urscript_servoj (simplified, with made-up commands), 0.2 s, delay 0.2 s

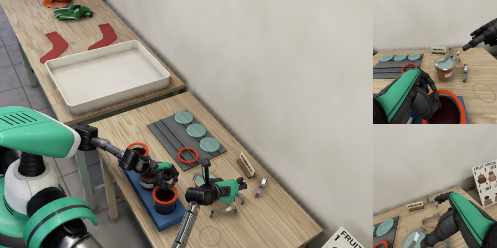R joints 63 76 -37 111 59 -52 93, 630 -314 193, 49 58 -65, 77 -64 0, 96, tips 15 -12 123, 24 105 124, 7 107 125, -10 40 66, -21 39 60. L joints 77 5 -67 105 24 -92 103, 501 -172 109, 12 -51 -85, -97 -23 0, 0, tips 18 -35 106, 19 -54 109, 7 -44 67, -10 -42 60, -21 -41 54. Torso joints 157. Base. Camera -8 -814 1186, 48 56 -68, 78 -62 5
right: servoj([1.1009, 1.3309, -0.6514, 1.9395, 1.0292, -0.9106, 1.6283])
right: rq_move(0)
right: set_thumb([0.015, -0.012, 0.123])
right: set_index([0.024, 0.105, 0.124])
right: set_middle([0.007, 0.107, 0.125])
right: set_ring([-0.010, 0.040, 0.066])
right: set_little([-0.021, 0.039, 0.060])
left: servoj([1.3427, 0.0868, -1.1768, 1.8350, 0.4234, -1.6047, 1.8001])
left: rq_move(255)
left: set_thumb([0.018, -0.035, 0.106])
left: set_index([0.019, -0.054, 0.109])
left: set_middle([0.007, -0.044, 0.067])
left: set_ring([-0.010, -0.042, 0.060])
left: set_little([-0.021, -0.041, 0.054])
set_torso([0.157])
set_base([0.000, 0.000, 0.0000])

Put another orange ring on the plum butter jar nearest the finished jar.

right: set_index([0.024, 0.106, 0.124])
right: set_ring([-0.010, 0.040, 0.067])
left: servoj([1.3421, 0.0871, -1.1778, 1.8341, 0.4222, -1.6032, 1.8000])
left: rq_move(225)
left: set_thumb([0.018, -0.025, 0.107])
left: set_index([0.018, -0.064, 0.109])
left: set_middle([0.007, -0.044, 0.069])
left: set_ring([-0.010, -0.041, 0.062])
left: set_little([-0.021, -0.040, 0.056])
set_base([0.000, 0.000, 0.0002])
